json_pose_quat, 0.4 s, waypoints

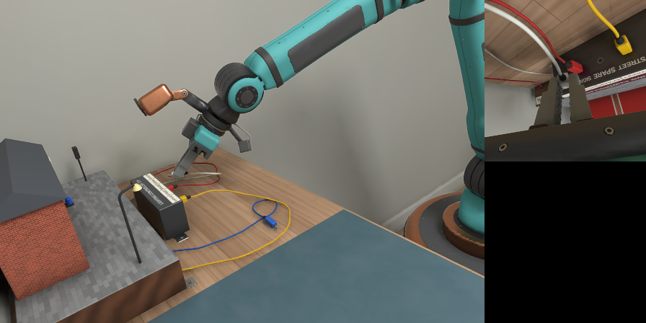R 834 394 76, 66 23 -72, -33 94 -1, 11. Base. Camera 477 1042 403, 28 -87 -41, -96 -24 -14
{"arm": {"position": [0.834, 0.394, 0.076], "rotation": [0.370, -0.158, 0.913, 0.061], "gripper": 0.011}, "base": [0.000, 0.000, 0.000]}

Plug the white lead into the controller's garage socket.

{"arm": {"position": [0.784, 0.437, 0.075], "rotation": [0.355, -0.311, 0.873, 0.126], "gripper": 0.000}}
